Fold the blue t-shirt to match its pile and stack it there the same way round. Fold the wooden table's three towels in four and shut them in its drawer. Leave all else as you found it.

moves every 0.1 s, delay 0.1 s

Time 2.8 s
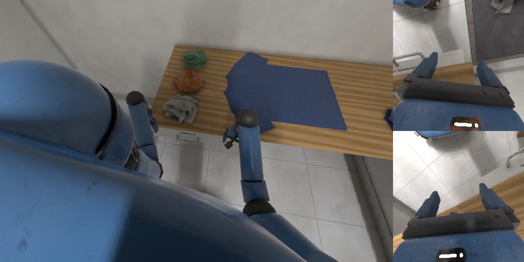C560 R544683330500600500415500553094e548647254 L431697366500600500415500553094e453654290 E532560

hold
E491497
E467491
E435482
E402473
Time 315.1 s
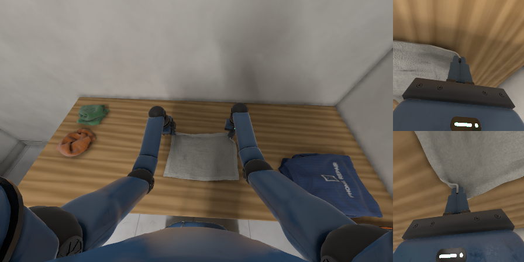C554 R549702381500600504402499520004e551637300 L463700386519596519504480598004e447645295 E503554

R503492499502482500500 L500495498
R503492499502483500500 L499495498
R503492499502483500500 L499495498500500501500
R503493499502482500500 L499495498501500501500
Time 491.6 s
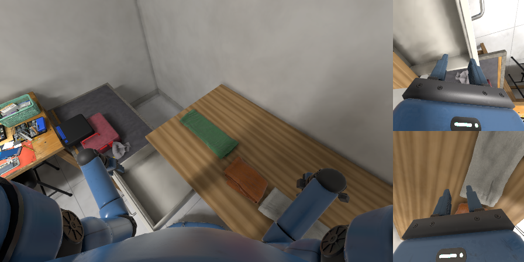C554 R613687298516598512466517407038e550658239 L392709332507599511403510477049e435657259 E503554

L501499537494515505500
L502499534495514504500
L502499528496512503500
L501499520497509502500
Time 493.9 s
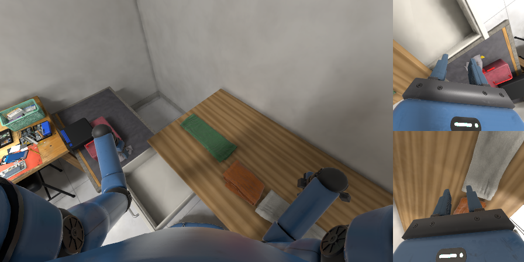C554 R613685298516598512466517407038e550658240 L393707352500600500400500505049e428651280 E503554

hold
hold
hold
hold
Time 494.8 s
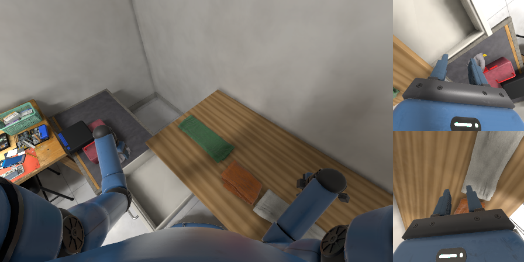C554 R613687298516598512466517407038e550658240 L394709352500600500400500505049e428651280 E503554

B506500446
B507500438
B508500431
B508500427
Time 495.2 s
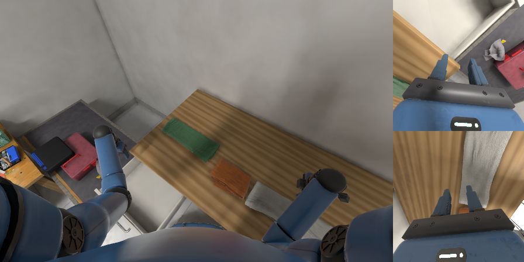C554 R613687298516598512466517407038e550658239 L394709352500600500400500505049e429651280 E503554

B508500425
B508500424
B508501424
B508501428
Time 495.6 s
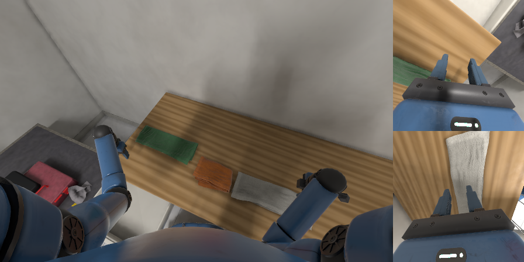C554 R613687298516598512466517407038e550658239 L393709352500600500400500505049e428651280 E503554

B508500433
B507500439
B506500447
B504500457
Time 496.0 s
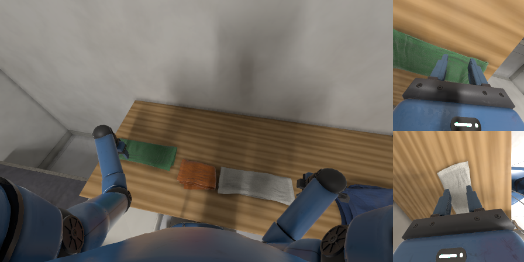C554 R613687298516598512466517407038e550658239 L393709352500600500400500505049e428651280 E503554

B503500468
B502500479
B501500490
hold
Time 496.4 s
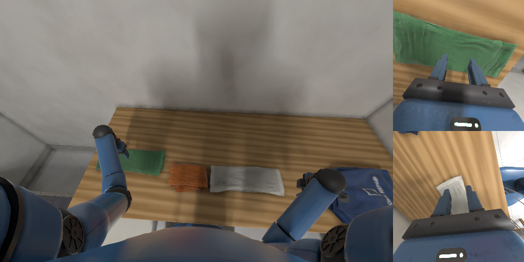C554 R613687298516598512466517407038e549658239 L393708352500600500400500505049e428651280 E503554

hold
hold
hold
L501504501
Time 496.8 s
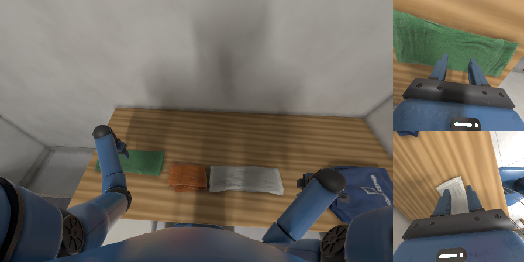C554 R613687298516598512466517407038e550658239 L393709352500600500400500505049e428651280 E503554

L501510502
L501517504
L501523505
L501525504
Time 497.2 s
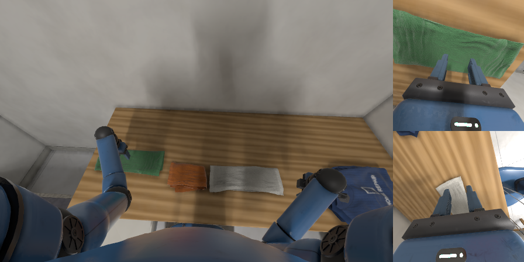C554 R613687298516598512466517407038e550658239 L394713353500600500400500505049e428650281 E503554

L501525502
L500524501
L500523500
L500519500
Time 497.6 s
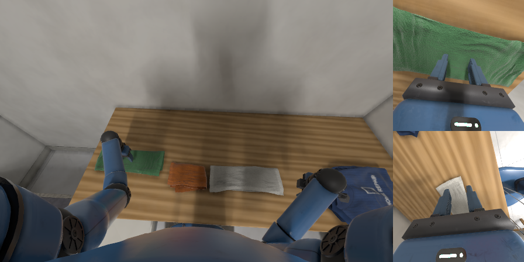C554 R613687298516598512466517407038e550658239 L394724354500600500400500505049e427649283 E503554

L500513500501500500494
L500506502
L500502502500500500490
L500501503500500500490
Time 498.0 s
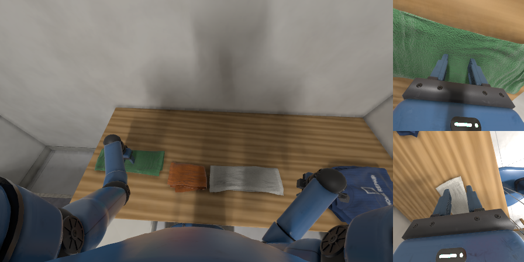C554 R613687298516598512466517407038e550658239 L394730354500600500400500505049e426648285 E503554

L500501503500500500490
L501501503500500500490
L501502503500500500490
L500501503
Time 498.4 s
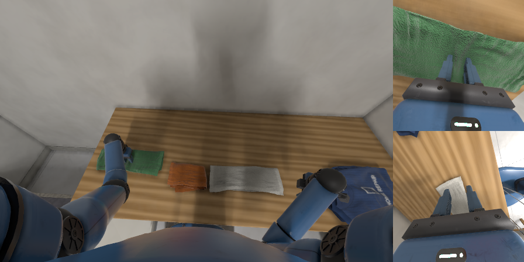C554 R613687298516598512466517407038e550658239 L394730356500600500400500505029e426647286 E503554

L500501502500500500493
L500501503
L501501503500500500493
L501501503
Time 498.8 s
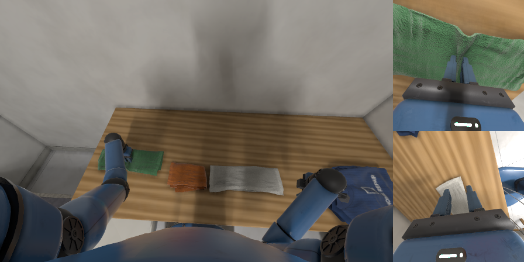C554 R613687298516598512466517407038e550658240 L394730357500600500400500505015e425647288 E503554

L501502503500500500495
L501501503500500500495
L501501502
hold
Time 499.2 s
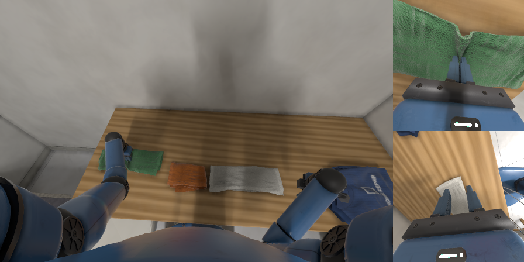C554 R613687298516598512466517407038e550658240 L394730358500600500400500505007e425646289 E503554

hold
hold
L500496501
L500489501
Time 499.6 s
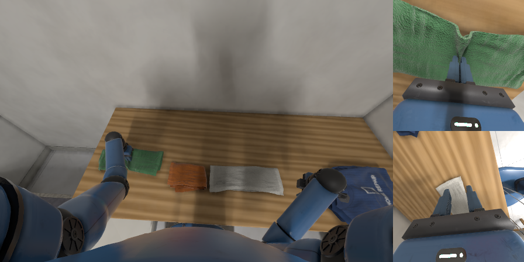C554 R613687298516598512466517407038e550658240 L394730358500600500400500505007e425646289 E503554

L501482500
L501477500
L500473500
L500471500
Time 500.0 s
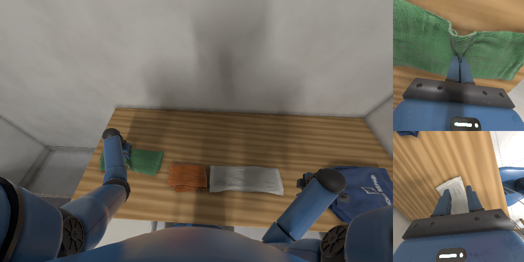C554 R613687298516598512466517407038e550658239 L394721358500600500400500505006e426647287 E503554

L500471499
L500472500
L500471500
L500471500
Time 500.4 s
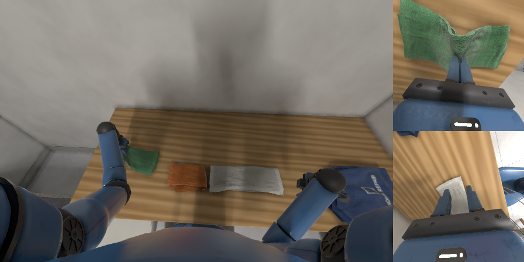C554 R613687298516598512466517407038e550658239 L394709359500600501400500505006e427648285 E503554

L500471500
L500471500
L500471500
L499471500
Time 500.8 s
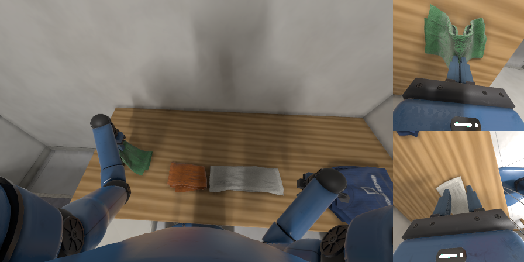C554 R613687298516598512466517407038e550658239 L394696359500600501400500505006e427648286 E503554

L499471500500500500500
L498471500501500501500
L495474499504500502500
L493477497505500502500
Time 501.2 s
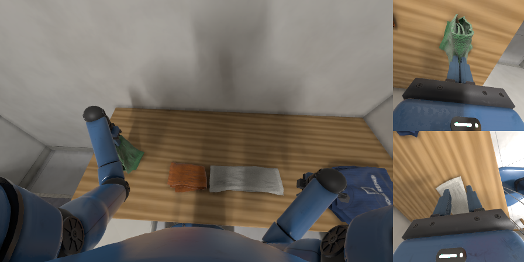C554 R613687298516598512466517407038e550658239 L394683358499600502400499505006e426647287 E503554

L492483496506500503500
L492488496506500503500
L495494497503500502500
hold
